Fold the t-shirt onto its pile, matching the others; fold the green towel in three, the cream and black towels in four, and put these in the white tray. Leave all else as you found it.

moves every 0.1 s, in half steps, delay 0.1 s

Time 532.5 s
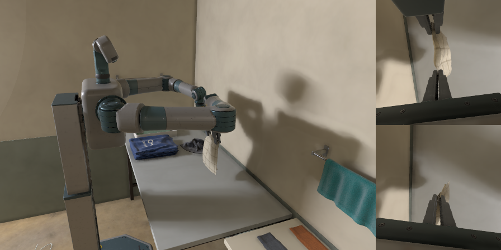C521 R546652570520597517408524469010e533580474 L536652598526596499410524464004e466586666

hold
hold
hold
hold
hold
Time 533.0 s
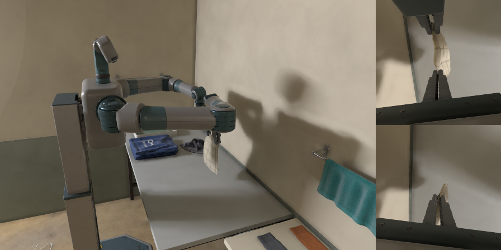C521 R546652570520597517408524469010e533580474 L536652598526596499410524464004e466586666

R510508508 L508508509
R520518519500500498500 L518518519502500498500
R528528527 L525528526
R526532530501498496500 L526532528501498496500
R523536526 L521534526
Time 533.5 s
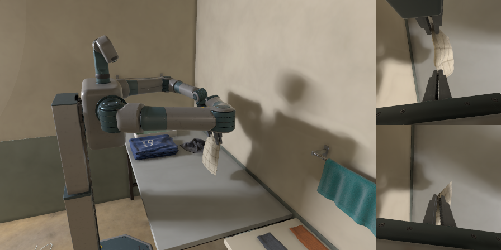C521 R550655573520597516408525469010e534582477 L539656601527596499410525464004e466587666

R518536521503498495500 L516536521501498496500
R509538515503500493500 L509536513501500496500
R501540506503500493500 L499540506503500493500
R487542498503500493500 L485542497502500491500
R472542491502500491500 L472544491504498491500
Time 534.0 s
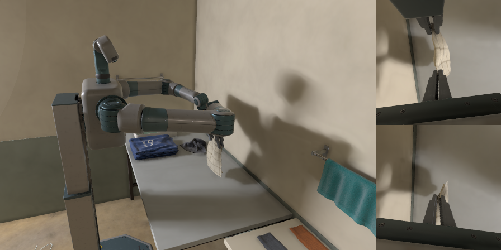C521 R553663577524595518409528468010e534587480 L542663605530595501411528463004e465592667

R454546482502500491500 L452546485504498491500
R439548477504500489500 L439546477504498489500
R430550473504500489500 L430550473504500489500
R423554472504502491500 L425554472502500489500e485538507
R425558472503502493500 L427558471502500491500e487540505
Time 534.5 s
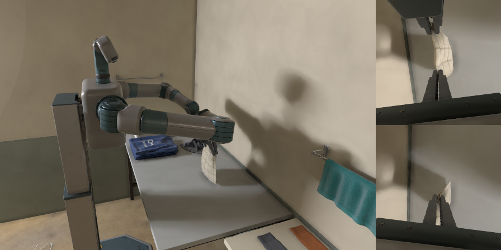C521 R543673573530593520412535469010e533593477 L532673601537593504414535463004e462599669

R428562473503500493500 L428562473e488546500
R430564475 L430564473501500496500
R430568475501500496500e491552498 L430568475501500496500
R430568475501500496500 L432568474503500495500
R430568475501500496500 L430568475503500495500
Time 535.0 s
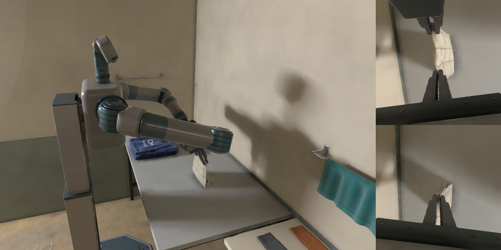C521 R529686568534591521413540470010e532604475 L518686596541591505416539464004e459609669

R430568473503500495500 L432566472503500495500
R432566472503502495500 L432566472501498496500
R432564474 L432564474501498496500
R434560476 L432562474
R434558476500500500500e483550505 L434558476500500500500
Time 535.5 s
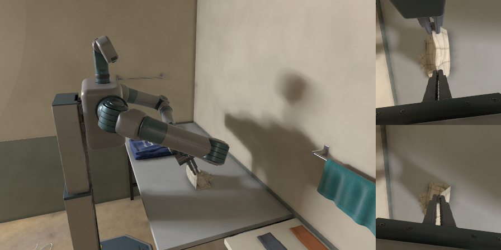C521 R514701562537590523414543472010e528619475 L504701590543590507417543463004e455624666

R436556476498500502500e482548503 L436554476498502502500
R439552477e482544503 L441550477
R441548479499498504500 L443548478499500504500
R445544480499498504500 L445546478499500504500
R448542482 L447542480499500504500e488534488
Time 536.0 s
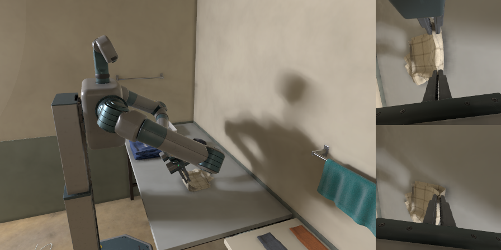C521 R503712558535591522413541471010e524628475 L492712586542591506416541463004e451634664

R452538483499500504500 L452540481e488530490
R456536484 L456534484498500502500
R458532484498500502500 L459532486499500504500
R460532483498500502500 L459530486
R462528485498500502500 L462528485498502502500
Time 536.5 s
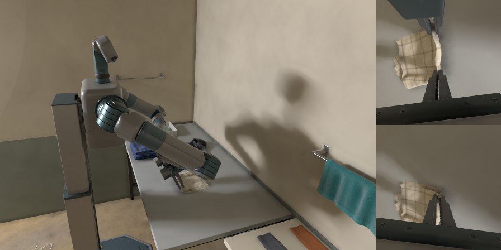C521 R494719554533592521413539470010e520636475 L483719582540592505415538463004e448640661

R465526486498500502500 L465526486498502502500
R476518490 L476518490
R485510495
hold
hold
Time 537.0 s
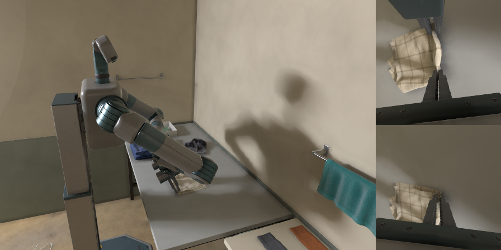C521 R490723553533592521412538470010e518639475 L479723581539592504415537463004e446643660

hold
R495494497499498506512 L493494497499500504517
R493488495496498511515 L491488496498500509520
R493478495496498513500 L491478496496500513500
R491470498496498513500 L493472495494502513500
R493468497496500511500 L493468497496502511500
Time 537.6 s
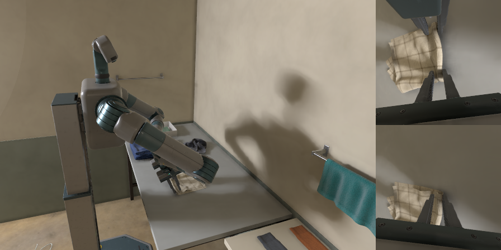C521 R489722552528594520411533469025e519637474 L478722580535594503413534463024e447642661

R493468497496500509500e517470505 L494468499496500509500
R496476499 L496476499
R496486499 L498486498498500502503
L498494498
hold
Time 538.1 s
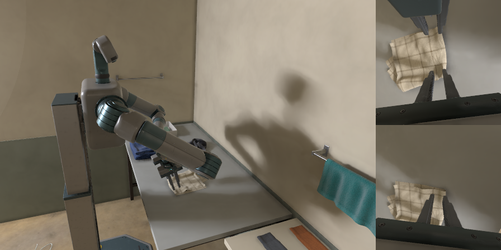C521 R488717552523596518409528468025e522633474 L477717580530596500411528463027e449638662

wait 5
L500500500
hold
hold
hold
R507490495498494500503 L507490507503502504500e515478503
R517480491494486501500 L515480513503506506500
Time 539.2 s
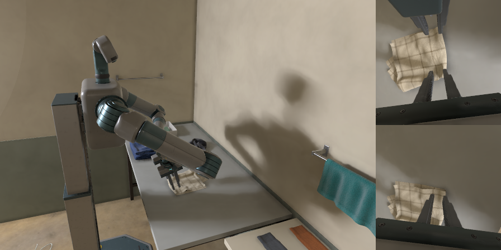C521 R488716552523596518409527468025e522633474 L478717580530596500411528463027e449638663

R526472487492482502500 L522472518503508507500
R528470485492478502500 L522470520503510507503
R531466482490478502500 L525468524503510507500
R533464481490476502503 L525466524505512507500
R533462481488474502500 L527464525505512507500
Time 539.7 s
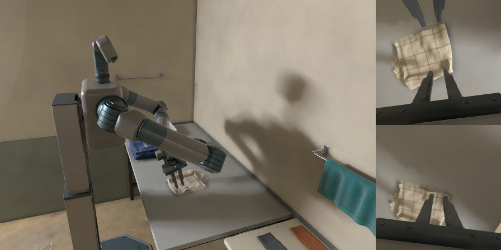C521 R494711549520597515414524455031e525624472 L482712584525597501408524469030e452631665

R535462481488472502500 L530464527506512509500
R539462480488470502500 L532464529506514509500
R541462482486468503503 L536466528506514511503
R544466484486466503500e518424497 L538468527506516511500
R546470485484464503500 L540472527507518513500
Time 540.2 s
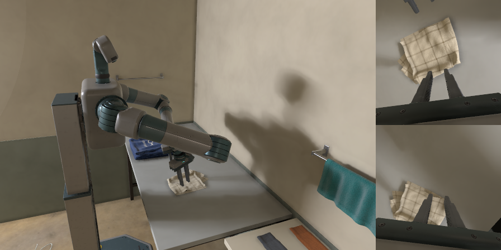C521 R502703545515598510427518434034e530608469 L490704590518598503404518480033e456619668

R546478487486460501500 L541480525506520511500
R547486491486458503500 L545488520506522511500
R548492495490454502500 L546494518503526507500
R549496499492452502500 L548496515502530508500
R549498501494452503500 L550498515501532506500e515470495
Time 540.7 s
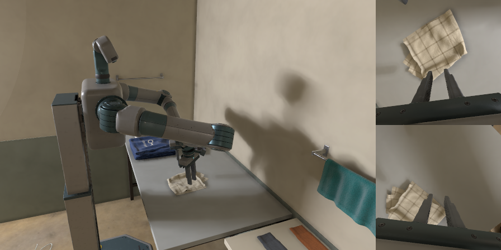C521 R511701544511599506446511416034e532598469 L498702594512599504401512494033e460612667

R549498501494450503500 L550498515501532504500
R549498501494450503500 L550500515501532504500
R549498503494448503500 L550502515501534504500
R547498503494450503500e504470509 L547504513499534506500
R548496505496450503500e503472516 L545504512499532506500
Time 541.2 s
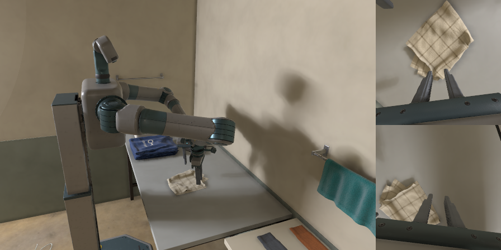C521 R521701544507600505478507403034e532592469 L508703597509600502402508517033e463607666

R546496505496452503500 L545506512501532504500
R544496504496452501500 L543506512501530504500
R540498505496454501500 L539510511501530504500
R538498505496456501500 L536510509501528504500
R536498505496458503500 L534512508501526504500
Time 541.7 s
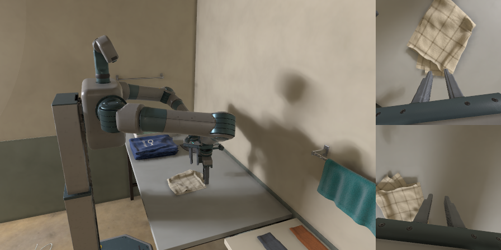C521 R531701545504600504511504401034e533587471 L517704599505600501408504538033e466606663

R534498506496462503500 L532512508501526504500
R531498504496464503500 L528512507499524504500
R527498505496466501500 L526512507498522502500
R525498503496468501500 L523514506500520502500
R522498506496472501500 L522514506500518502500
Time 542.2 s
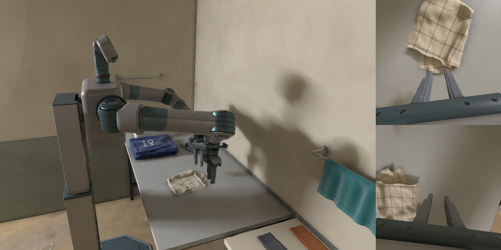C521 R537701546501600502536502407034e533586473 L523707601502600500415501553033e468607659

R522498506498474500500 L517514505500518502500
R519498504498474500500 L517514503500516502500
R517498505498476500500 L515514503500516502500
R515498503498478500500 L513514504500514502500
R511498504 L509510502
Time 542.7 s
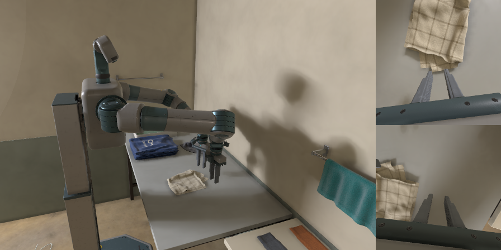C521 R542701547500600501553500415034e533586476 L528710602500600500422500563033e470609656

R504498501500492500500 L504504501500506500500
hold
R500498500500498500500
hold
R498498500
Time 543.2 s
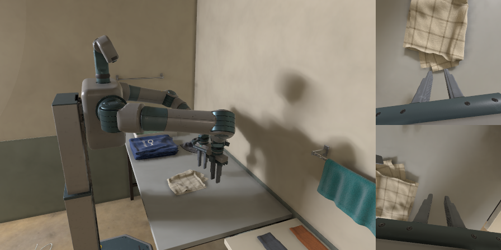C521 R543701547500600500557500418034e533587476 L529712602500600500425500566033e471609654

L498500500
L500508498
L500520498
L504534497e506522480
Re500498508 L506544499e508526476
L506550497
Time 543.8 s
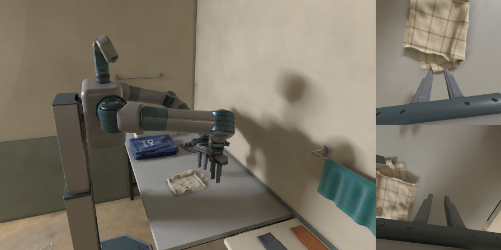C521 R543701548500600500557500418034e533587477 L529714602500600500425500566033e471611653

L506552497
L506548497
L506538499500500500495
L500524500
L498512500500500500494
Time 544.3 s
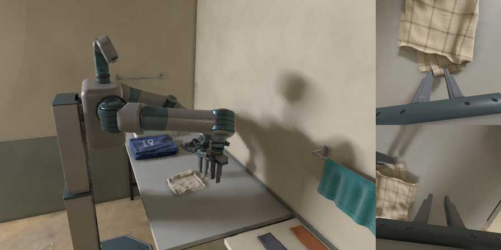C521 R543701548500600500557500418034e534586477 L531724601499600500425499566028e472617649

L494504503
L494500503500500498490
L493498503500500498490
L493498503500500500497
hold
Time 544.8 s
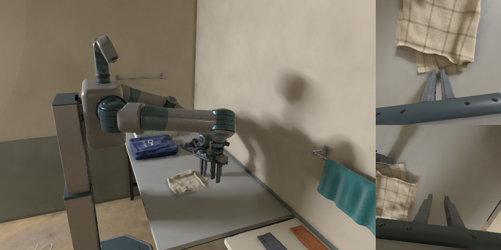C521 R543701548500600500557500418034e534586477 L530726602500600500425500566008e471618649

L495498505500500500495
L495498505
L493498505
hold
hold
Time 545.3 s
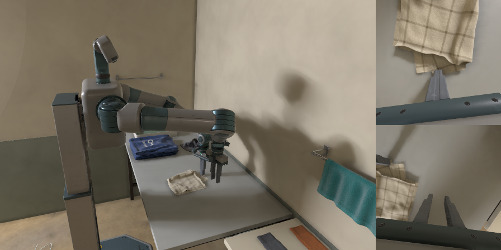C521 R543701548500600500557500418034e534586477 L529726603500600500425500566000e471618650

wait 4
L496496499
hold
hold
hold
L496494503500500500514
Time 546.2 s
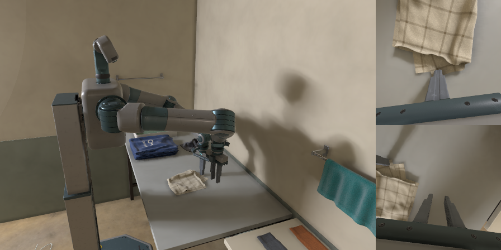C521 R543701548500600500557500418034e534586477 L529726603500600500425500566000e471618650

L496490503500500500536
L495488505
L493492505
L495498505
L496502503
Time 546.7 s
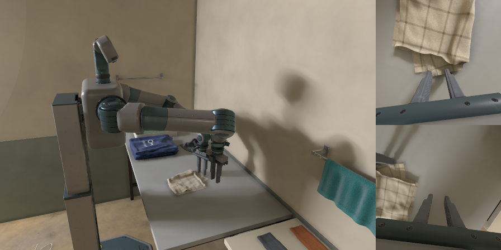C521 R543701548500600500557500418034e534586477 L528725603499600500425500566036e470617651

hold
hold
hold
L496500501
L496502501
hold
